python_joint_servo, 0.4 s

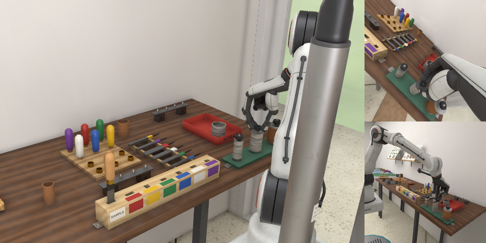R joints 59 21 96 23 70 -113, 466 -417 915, 0 0 -100, 97 25 0, 18, tips 21 46 176, 34 86 178, 9 86 178, -14 57 88, -30 57 79. Torso joints 419. Base. Camera -352 689 1512, 68 -62 -40, -66 -75 4
arm.servo_j([1.031, 0.367, 1.668, 0.402, 1.216, -1.980])
arm.gripper.move(0.018)
arm.move_thumb(0.021, 0.046, 0.176)
arm.move_index(0.034, 0.086, 0.178)
arm.move_middle(0.009, 0.086, 0.178)
arm.move_ring(-0.014, 0.057, 0.088)
arm.move_little(-0.030, 0.057, 0.079)
torso.move(0.419)
base.move(0.000, 0.000, 0.000)

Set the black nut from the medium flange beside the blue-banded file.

arm.servo_j([1.017, 0.337, 1.649, 0.372, 1.251, -1.943])
arm.gripper.move(0.003)
arm.move_thumb(0.022, 0.053, 0.175)
arm.move_index(0.033, 0.082, 0.177)
arm.move_middle(0.009, 0.083, 0.177)
arm.move_ring(-0.015, 0.058, 0.083)
arm.move_little(-0.030, 0.058, 0.075)
